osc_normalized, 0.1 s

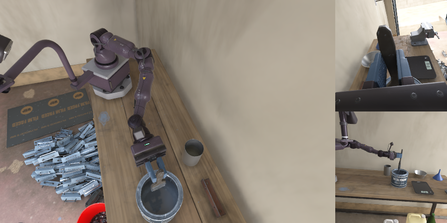R 554 -460 299, 77 -64 -4, -64 -77 0, 21. Camera 619 -608 800, -22 57 -79, 90 43 6

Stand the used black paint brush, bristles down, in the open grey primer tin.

[-0.041, 0.035, -0.115, -0.039, -0.043, 0.000, 0.72]
